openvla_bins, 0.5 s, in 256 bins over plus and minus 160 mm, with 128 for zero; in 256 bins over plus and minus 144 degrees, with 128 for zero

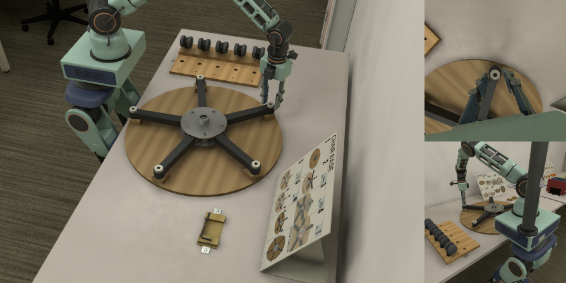R 216 -150 1646, -1 71 70, 79 43 -43, 41. Base. Camera 1116, 1 -71 -70

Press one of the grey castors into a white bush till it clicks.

127 73 127 128 126 126 116 128 128 128
